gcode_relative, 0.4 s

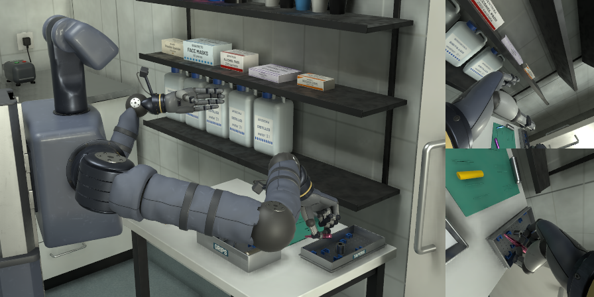R 604 -167 857, 11 -45 -88, 84 52 -16, 1, tips 18 34 106, 18 56 108, 7 45 63, -10 43 56, -22 42 51. L 500 349 1108, 49 -86 9, -87 -50 0, 96, tips 15 12 123, 21 -106 124, 4 -106 125, -13 -107 122, -28 -104 102. Camera -145 -1388 1589, 35 88 -33, 93 -37 -2

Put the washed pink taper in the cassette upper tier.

T1 G91 G1 X-2.6 Y-22.6 Z-19.4 A-3.0 B0.2 C-14.8 S0.0
T1 M100 (index) 0.0 1.3 1.1
